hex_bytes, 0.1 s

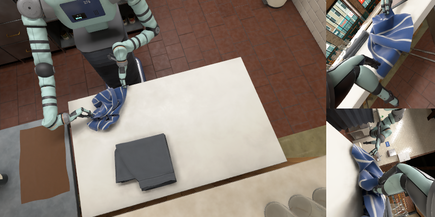R -464 1043 271, 65 75 -7, 62 -48 62, 0, tips 13 31 106, 18 41 105, 4 41 106. L -288 1084 513, 0 100 -6, -6 6 100, 81, tips 12 11 103, 18 -90 104, 4 -88 105. Base. Camera 1943, -4 96 28, 100 4 0

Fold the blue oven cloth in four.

800800800800800800FFF80080080080080080080080080080D8187FE800800800000800800800800800800800800800800800800
